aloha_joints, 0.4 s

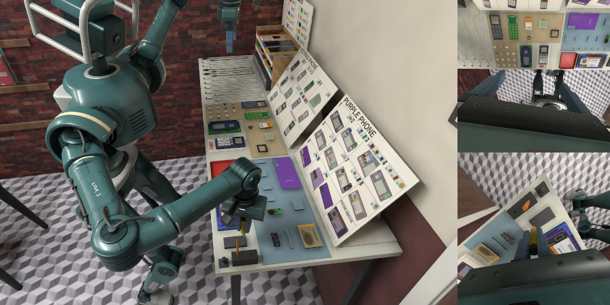R joints 82 56 -83 101 -94 92 -34, 464 -275 87, 0 0 -100, -98 18 0, 13. L joints 155 45 -123 93 -47 106 -139, 381 263 401, 0 0 -100, 0 -100 0, 110. Torso joints 388. Base. Camera 488 -760 776, -9 75 -65, 99 11 -2
[2.709, 0.794, -2.151, 1.631, -0.822, 1.846, -2.429, 1.00, 1.437, 0.971, -1.445, 1.767, -1.641, 1.604, -0.594, 0.12, 0.388, 0.000, 0.000, 0.000]

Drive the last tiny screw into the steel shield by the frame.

[2.709, 0.793, -2.151, 1.631, -0.822, 1.847, -2.430, 1.00, 1.453, 0.970, -1.436, 1.770, -1.629, 1.624, -0.597, 0.00, 0.388, 0.000, 0.000, 0.000]
